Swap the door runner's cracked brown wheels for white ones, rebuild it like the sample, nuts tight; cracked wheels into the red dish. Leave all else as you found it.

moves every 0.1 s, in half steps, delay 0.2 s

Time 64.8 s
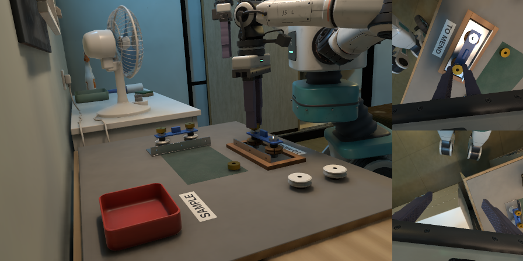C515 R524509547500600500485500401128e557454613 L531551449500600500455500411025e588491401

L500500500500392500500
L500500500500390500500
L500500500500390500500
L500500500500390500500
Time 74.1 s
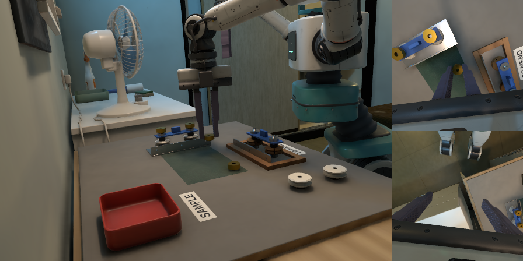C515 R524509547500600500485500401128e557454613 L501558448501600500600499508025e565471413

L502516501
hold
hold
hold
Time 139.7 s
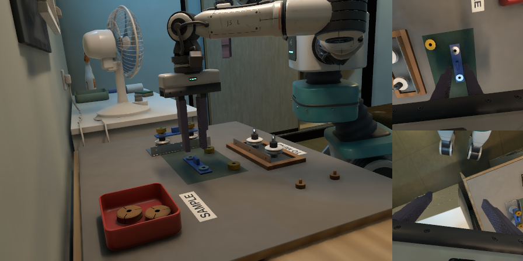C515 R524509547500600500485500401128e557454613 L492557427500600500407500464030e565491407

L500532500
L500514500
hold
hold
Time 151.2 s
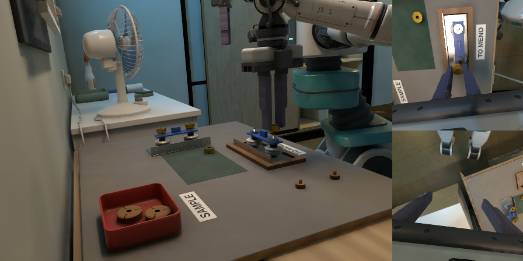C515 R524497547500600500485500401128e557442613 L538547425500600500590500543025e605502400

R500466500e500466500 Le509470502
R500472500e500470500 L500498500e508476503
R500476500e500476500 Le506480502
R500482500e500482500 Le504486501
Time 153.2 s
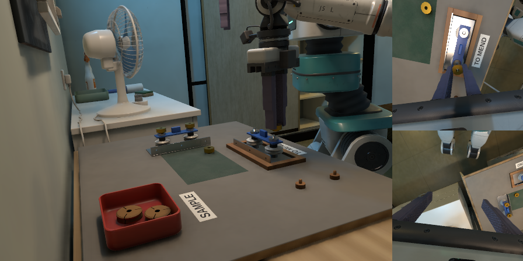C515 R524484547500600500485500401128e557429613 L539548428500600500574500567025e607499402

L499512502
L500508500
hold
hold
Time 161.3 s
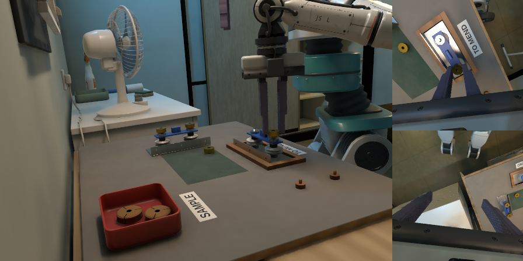C515 R524484547500600500485500401128e557429613 L538551429500600500599500487025e606504404

L500500500500610500500e502490497
L500500500500610500500
L500500500500610500500
L500500500500610500500e501490498
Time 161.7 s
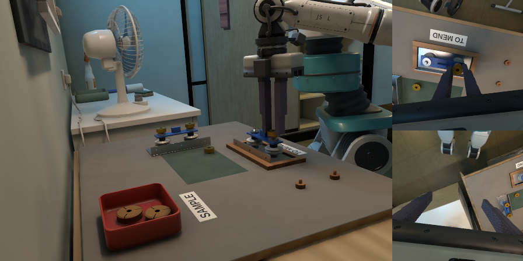C515 R524484547500600500485500401128e557430613 L538551429500600500556500417025e606503403

L500500500500610500500
L500500500500608500500
L499500502500608500500
L499500502500610500500e502490497
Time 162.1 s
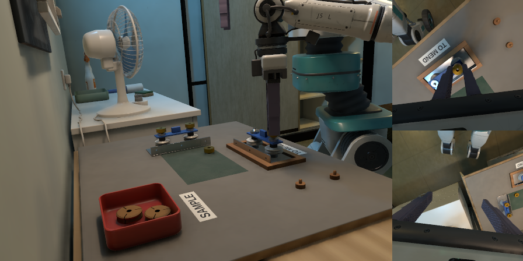C515 R524484547500600500485500401128e557429613 L538551429500600500477500403025e607501403

L499500502500610500500
L499500502500610500500
L500500500500610500500e499508502
L499500502500610500500
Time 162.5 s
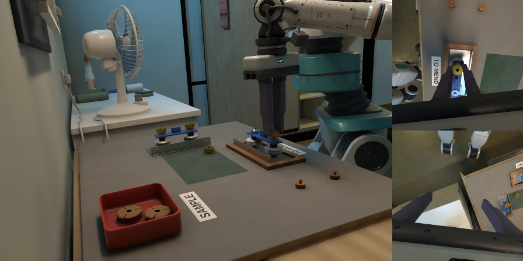C515 R524484547500600500485500401128e557429613 L538551429500600500412500452025e607499403

L499500502500610500500
L499500502500610500500
L500500500500610500500
L500500500500610500500
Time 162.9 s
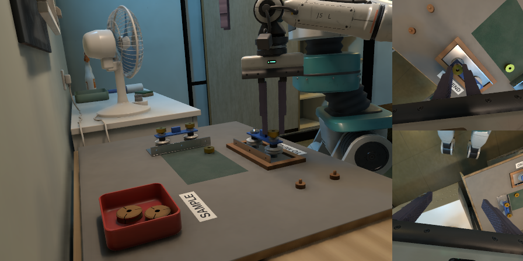C515 R524484547500600500485500401128e557430613 L538551429500600500406500533025e606500403

L500500500500610500500
L500500500500610500500e501490498
L500500500500602500500
L500500500500564500500
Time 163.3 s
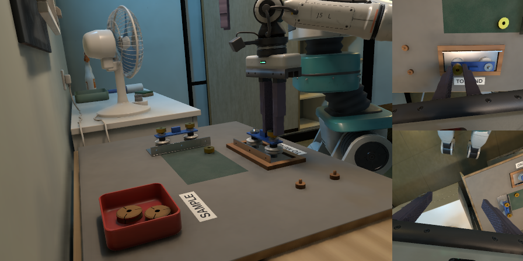C515 R524484547500600500485500401128e557430613 L538551429500600500461500592025e607500403

hold
hold
hold
L500500500500500500510
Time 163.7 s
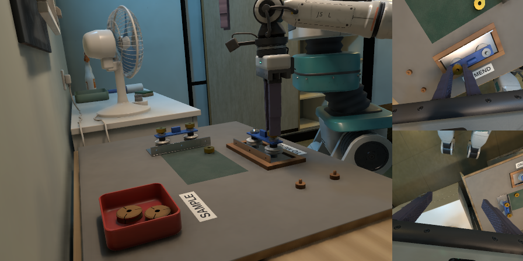C515 R524484547500600500485500401128e557429613 L538551429500600500499500600025e607499402

hold
hold
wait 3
L500500500500476500500
L500500500500430500500
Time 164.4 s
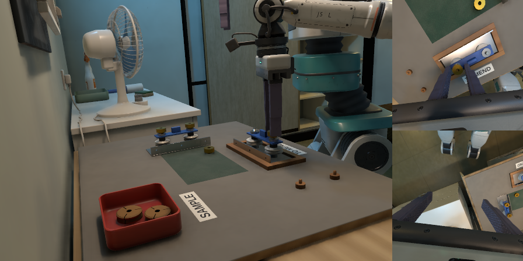C515 R524484547500600500485500401128e557429613 L538551429500600500499500600035e607499402

L500500500500400500500
L500500500500392500500
L500500500500390500500
L502500501500390500500
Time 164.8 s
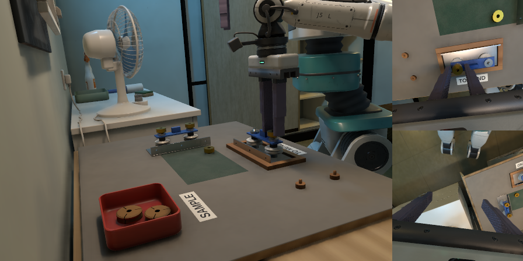C515 R524484547500600500485500401128e557429613 L538551429500600500456500590035e607500403

L500500500500390500500
L500500500500390500500e497504500
L500500500500392500500
L500500500501392498500
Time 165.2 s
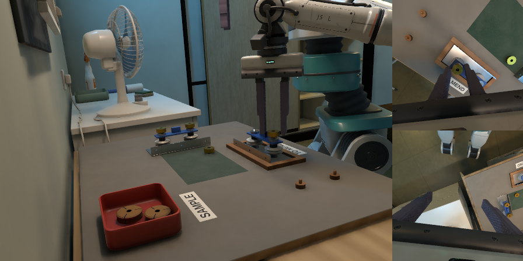C515 R524484547500600500485500401128e557429613 L538551429500600500404500527035e606503404

L500500500501390498500
L500500500500390500500e499504502
L500500500500390500500
L500500500500390500500
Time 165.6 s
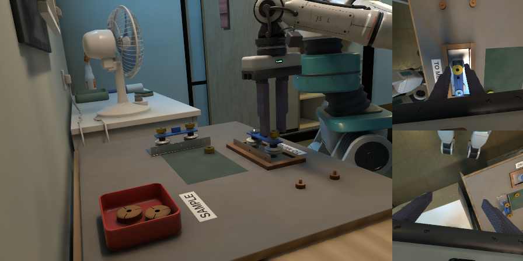C515 R524484547500600500485500401128e557430613 L538551429500600500415500447035e606505404

L500500500500390500500
L500500500500390500500e502490497
L500500500500392500500e504482495
L500500500501392498500
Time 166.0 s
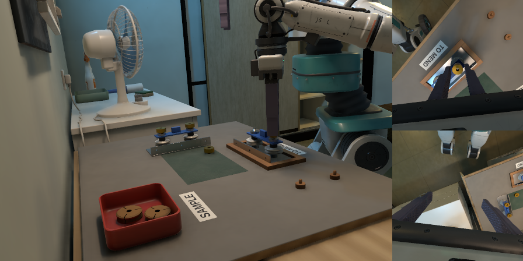C515 R524484547500600500485500401128e557430613 L538551429500600500483500401035e606507405

L500500500500390500500
L500500500500390500500e499508502
L500500500502390501500
L500498500500390500500e501488496
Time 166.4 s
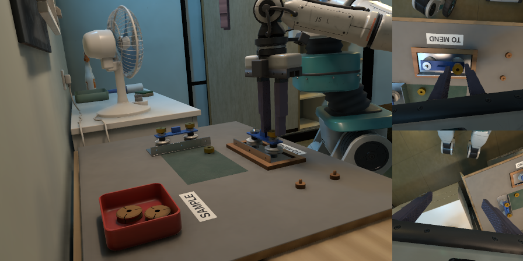C515 R524484547500600500485500401128e557429613 L538551429500600500561500421035e605506404

L500500500500390500500
L500500500500392500500e501498498
L500500500500392500500
L500500500500390500500
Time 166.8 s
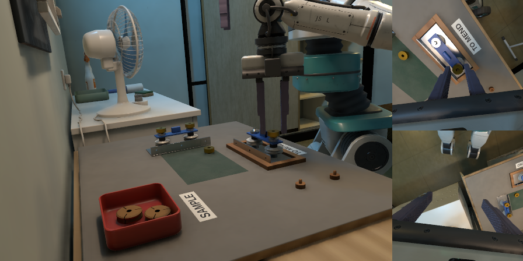C515 R524484547500600500485500401128e557429613 L538551429500600500600500493035e606505404

L500500500502414501500
L500500500500460500500
L500500500500490500500
hold
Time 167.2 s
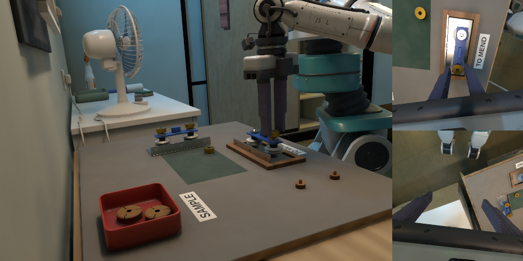C515 R524484547500600500485500401128e557430613 L538551429500600500577500564035e605507405

hold
L500500500500502500465
hold
hold
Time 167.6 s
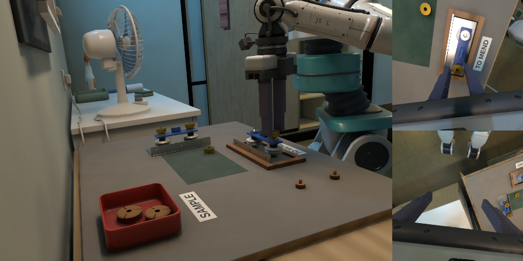C515 R524484547500600500485500401128e557430613 L538551429500600500574500567035e605507405

hold
hold
hold
L500500500500524500500e502490497
L500500500500568500500
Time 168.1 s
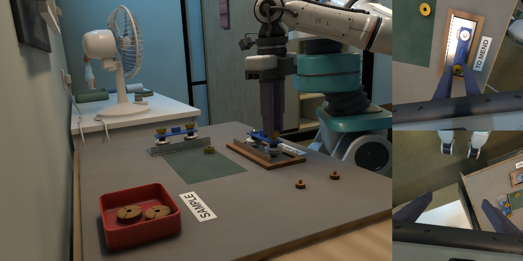C515 R524484547500600500485500401128e557430613 L538551429500600500575500567025e605507405

L500500500500600500500
L500500500500608500500
L500500500500608500500e502486497
L500500500500610500500
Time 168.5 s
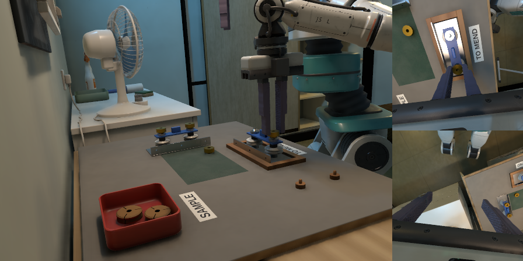C515 R524484547500600500485500401128e557430613 L538551429500600500598500518025e606506404

L500500500500610500500
L500500500500610500500
L500500500499610502500e502490497
L500500500499610502500
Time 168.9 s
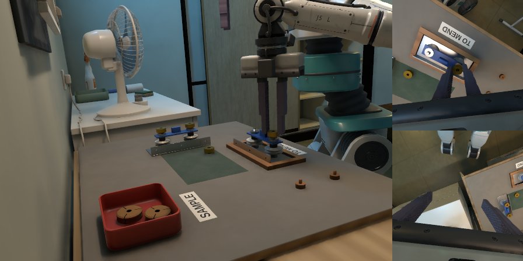C515 R524484547500600500485500401128e557429613 L538551429500600500579500439025e606504404

L500500500500610500500
L500500500500610500500
L500500500500610500500e502488497
L500500500500610500500
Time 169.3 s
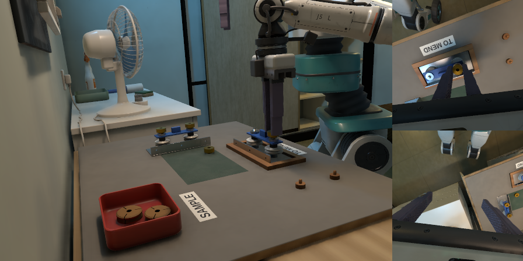C515 R524484547500600500485500401128e557430613 L538551429500600500508500400025e606502403

L500500500500610500500
L500500500500610500500
L500500500500608500500e501490498
L500500500500608500500
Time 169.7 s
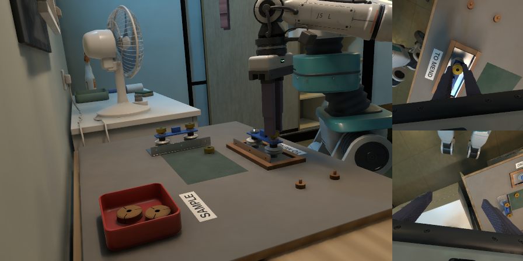C515 R524484547500600500485500401128e557430613 L538551429500600500431500428025e607500403

L500500500500610500500e499510502
L500500500500610500500
L500500500500610500500
L500500500500610500500
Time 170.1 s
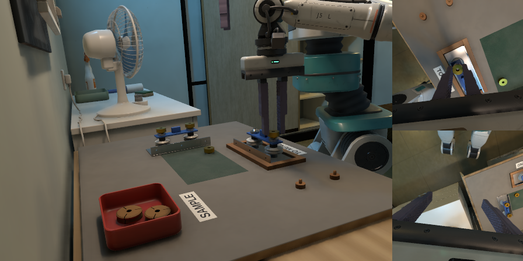C515 R524485547500600500485500401128e557430613 L538551429500600500400500502025e606500403

L500500500500610500500
L500500500500610500500e504492498
L500500500500610500500
L500500500500610500500
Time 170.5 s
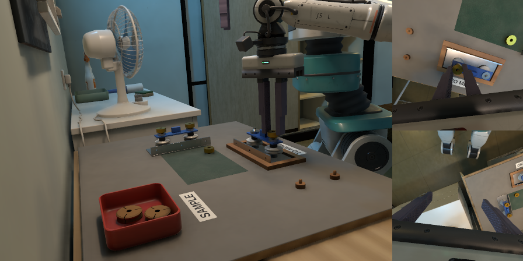C515 R524484547500600500485500401128e557430613 L538551429500600500435500576025e606500403

L500500500500584500500
L500500500500540500500
hold
hold
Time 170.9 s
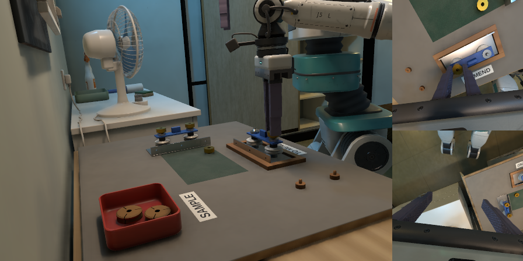C515 R524484547500600500485500401128e557429613 L538551429500600500497500600025e607499402

L500500500500500500510
hold
hold
hold
L500500500500492500500
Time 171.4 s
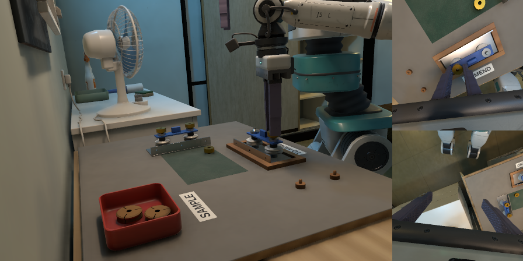C515 R524484547500600500485500401128e557429613 L538551429500600500499500600035e607499402

L500500500500456500500e501496498
L500500500500418500500
L500498500500402500500
L500500500500398500500
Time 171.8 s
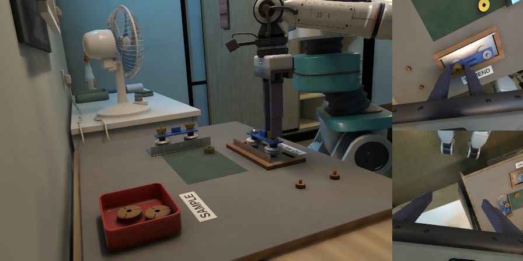C515 R524484547500600500485500401128e557430613 L538551429500600500484500599035e607499402

L500500500500396500500
L500500500500396500500e502502501
L500500500500398500500
L502500501500398500500
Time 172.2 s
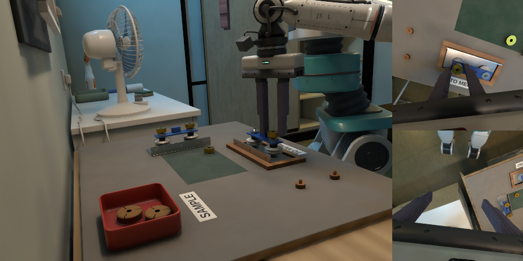C515 R524484547500600500485500401128e557430613 L538551429500600500420500560035e606501403

L500500500500396500500
L500500500500396500500e497502500
L500500500500398500500
L500500500500398500500
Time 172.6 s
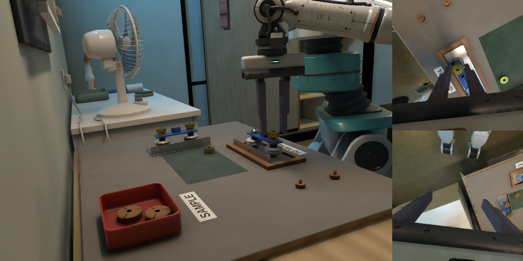C515 R524484547500600500485500401128e557429613 L538551429500600500401500486035e606502403

L500500500500396500500
L500500500501398498500e500504500
L500500500501398498500
L500500500500396500500
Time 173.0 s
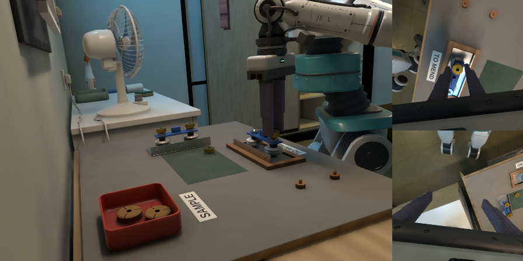C515 R524484547500600500485500401128e557429613 L538551429500600500440500420035e606504404

L500500500500396500500
L500500500500398500500e499506502
L500500500500398500500
L500500500500398500500e500502500
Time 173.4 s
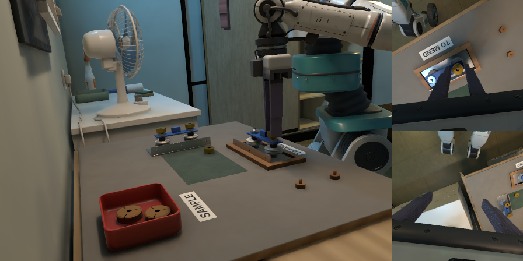C515 R524484547500600500485500401128e557429613 L538551429500600500514500401035e606505404

L500500500500398500500e502488497
L500498500500396500500
L500498500500396500500e500500500
L500500500500404500500
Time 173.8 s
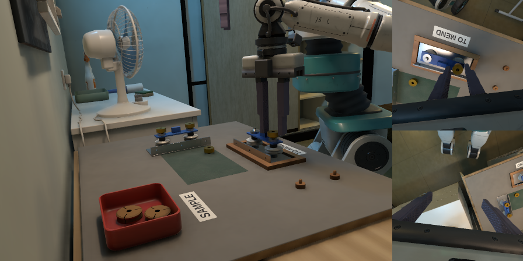C515 R524484547500600500485500401128e557429613 L538551429500600500580500439035e606505404

L500500500500442500500
L500500500502480501500
hold
L500500500500500500500
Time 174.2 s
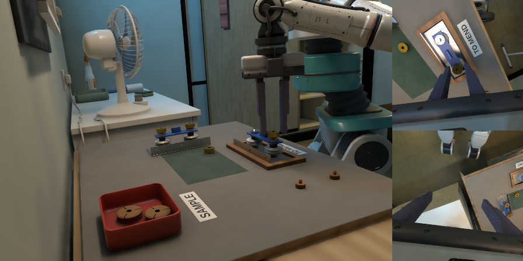C515 R524484547500600500485500401128e557429613 L538551429500600500600500500035e605506404

hold
L500500500500500500465
hold
hold
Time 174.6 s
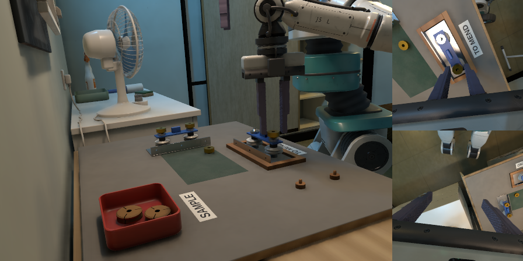C515 R524484547500600500485500401128e557429613 L538551429500600500600500502035e606506404

hold
hold
hold
L500500500500508500500
L500500500500544500500
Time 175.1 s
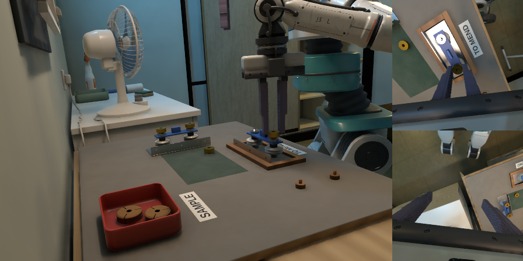C515 R524484547500600500485500401128e557429613 L538551429500600500600500501025e606506405

L500500500500584500500
L500500500500602500500e501488496
L500500500500604500500
L500500500500604500500
